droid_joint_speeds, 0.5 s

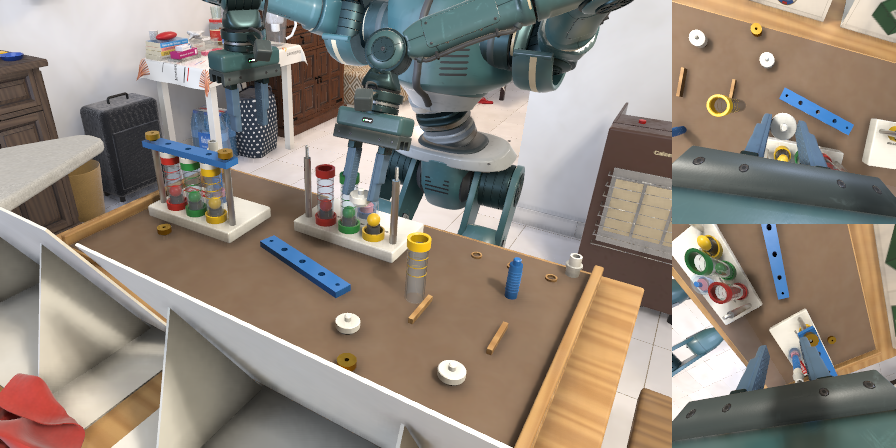R joints 113 36 -103 93 -72 90 -20, 482 -160 235, 0 0 -100, 97 -25 0, 43. L joints 120 22 -121 104 -87 61 78, 500 79 171, 35 0 -94, 0 -100 -1, 34. Torso joints 362. Base. Camera 1152 466 526, -73 -49 -48, -55 83 0

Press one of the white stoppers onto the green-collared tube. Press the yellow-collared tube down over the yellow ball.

[0.00, 0.00, 0.00, 0.00, 0.00, 0.00, 0.00, 0.61, 0.18, -0.31, 0.23, 0.27, 0.14, 0.14, 0.54, 1.00, -0.002, 0.000, 0.000, 0.000]
